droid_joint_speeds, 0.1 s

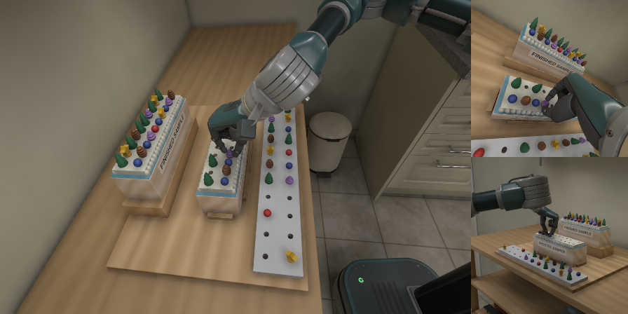R joints 107 51 -109 107 -122 78 -91, 598 -216 132, 6 -2 -100, 88 -47 6, 6, tips 15 31 124, 16 59 126, 6 45 63, -10 43 56, -22 42 51. Torso joints 665. Camera 549 145 518, 7 -66 -75, -100 1 -10

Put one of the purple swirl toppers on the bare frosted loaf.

[0.16, 0.14, 0.07, 0.19, 0.17, 0.18, -0.10, 0.84, 0.002, -0.017, 0.000, 0.000, 0.030, 0.002, 0.000, -0.005, 0.020, 0.001, -0.006, 0.016, -0.002, -0.005, 0.015, 0.000]
